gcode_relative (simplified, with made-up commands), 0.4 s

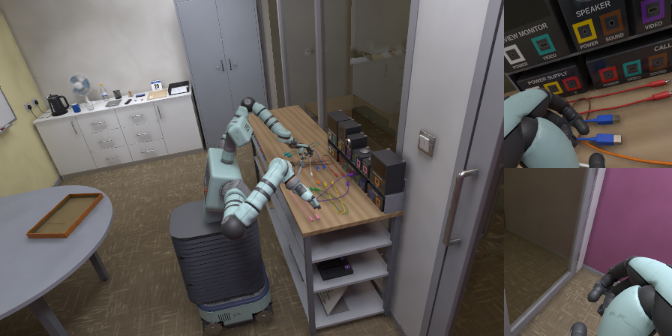R 426 -474 246, 52 5 -85, 10 -99 0, 15, tips 14 20 90, 14 59 92, 6 36 62. L 594 162 92, 16 -39 -90, -92 -39 0, 14, tips 14 -21 91, 14 -58 92, 5 -37 62. Base. Camera 104 -1441 1013, 8 87 -49, 98 -17 -13

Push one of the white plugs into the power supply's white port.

T1 G91 G1 X-0.1 Y-4.1 Z-1.8
T2 G91 G1 X-0.1 Y-3.5 Z0.7 A0.2 B0.0 C0.0 S13.6
M100 (base) 0.3 3.6 -0.3
